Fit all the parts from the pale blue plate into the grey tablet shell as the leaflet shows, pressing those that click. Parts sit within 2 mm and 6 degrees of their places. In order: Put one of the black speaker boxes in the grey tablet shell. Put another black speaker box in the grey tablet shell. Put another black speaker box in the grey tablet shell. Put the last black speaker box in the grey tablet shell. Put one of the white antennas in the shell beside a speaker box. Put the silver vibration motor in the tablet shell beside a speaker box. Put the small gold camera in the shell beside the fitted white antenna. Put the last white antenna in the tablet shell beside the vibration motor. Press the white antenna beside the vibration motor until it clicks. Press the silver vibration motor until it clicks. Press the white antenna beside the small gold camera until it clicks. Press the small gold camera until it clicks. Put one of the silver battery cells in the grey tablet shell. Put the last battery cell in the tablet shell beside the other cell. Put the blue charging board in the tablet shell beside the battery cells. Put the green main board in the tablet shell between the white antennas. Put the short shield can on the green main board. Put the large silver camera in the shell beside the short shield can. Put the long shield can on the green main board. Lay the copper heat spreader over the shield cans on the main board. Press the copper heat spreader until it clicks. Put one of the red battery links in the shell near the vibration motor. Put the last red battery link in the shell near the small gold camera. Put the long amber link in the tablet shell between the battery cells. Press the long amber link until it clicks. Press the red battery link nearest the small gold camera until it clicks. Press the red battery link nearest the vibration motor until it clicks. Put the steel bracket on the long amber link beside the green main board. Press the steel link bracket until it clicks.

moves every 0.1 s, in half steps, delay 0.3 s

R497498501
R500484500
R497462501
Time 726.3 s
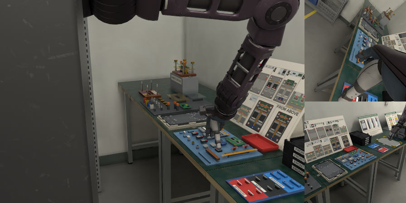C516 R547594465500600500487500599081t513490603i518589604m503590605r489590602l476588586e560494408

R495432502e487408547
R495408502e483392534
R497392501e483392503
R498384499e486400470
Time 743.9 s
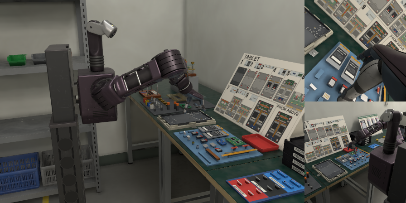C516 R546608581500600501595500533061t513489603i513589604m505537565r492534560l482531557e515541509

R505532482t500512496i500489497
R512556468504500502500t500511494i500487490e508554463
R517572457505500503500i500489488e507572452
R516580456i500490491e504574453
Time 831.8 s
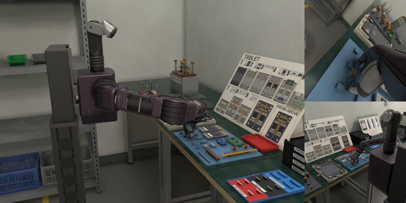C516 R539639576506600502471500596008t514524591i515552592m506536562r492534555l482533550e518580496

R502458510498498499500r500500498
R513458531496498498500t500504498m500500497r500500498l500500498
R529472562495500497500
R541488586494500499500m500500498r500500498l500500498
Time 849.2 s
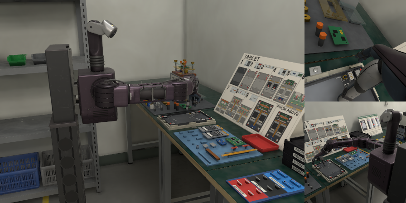C516 R549626653488599507551500586081t512491604i520589604m505589606r492534555l482533550e524580566

R519500431499478497500t500507501i500493501m500495500e519504433
R521502419500472496500i500499500
R524504405498468495500t500506501i500497501m500495500r500500499l500500499
R525500398498466495500t500501500i501500500m500499500r500500501l500500501
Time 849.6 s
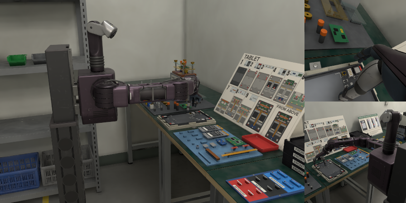C516 R550626651489599507549500587077t513495604i520585605m505584605r492534555l482533550e526579562

R524502396498466495500t500505500i500497500m500498500r500500499l500500499
R525502398498466495500t500505500i500497500m500498500r500500497l501500498
R525502398498464495500t500499500i500501500m500498500r500500501l501500500e497510431
R524502400497464496500t500495499i500501499r500500502l500500501e494510441
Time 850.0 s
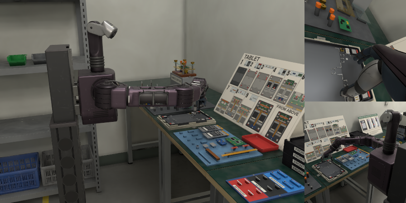C516 R556626631491600504528499596066t513502605i520580606m505580605r492534555l482533550e529582546

R525502398497464496500r500500502e493510447
R525504398497466496500i500499500m500501500e494508454
R527502399500466496500t500499500e491502455
R526502401500466496500e492496462
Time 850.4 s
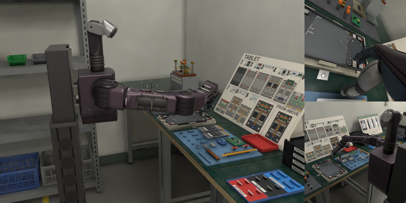C516 R561627613494600502507498600063t512504605i520580606m505579605r492534554l482533549e529584531

R522504408498468495500e497482471
R518508421497474496500e498478479
R513516448497482496500e500482491
R507526474e499496497
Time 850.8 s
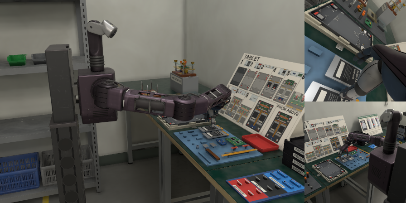C516 R567628590498600501481499598067t512499604i520579606m505579605r492534555l482533550e528585522

R502518492
hold
R497500501500500500500
hold
